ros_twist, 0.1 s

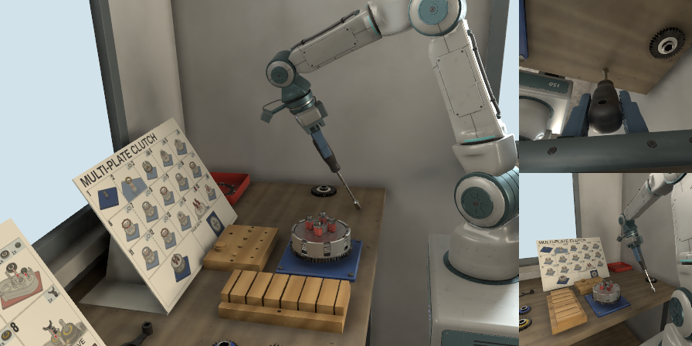R 424 -159 993, -38 -16 -91, 41 -91 -1, 33. Base. Camera 230 1056 1402, 27 -90 -35, -96 -26 -6

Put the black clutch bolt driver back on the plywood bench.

twist: {linear: {x: 0.088, y: 0.038, z: -0.070}, angular: {x: 0.13, y: -0.30, z: 0.00}}
gripper: {position: 0.031}
cmd_vel: {linear: {x: 0.000, y: 0.000}, angular: {z: 0.00}}
